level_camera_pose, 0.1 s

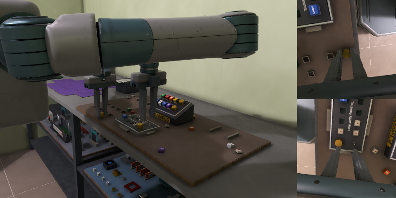R 7 313 857, 0 100 0, 81 -1 59, 32. L -196 358 1001, 0 100 0, -79 0 -62, 21. Base. Camera 397, 1 28 96, 100 -3 0
R502578464500600500581499559032 L451589500500600500421500438021 B500500500

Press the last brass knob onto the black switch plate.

R519577456500600500586499551032 L454580498500600500421500438011
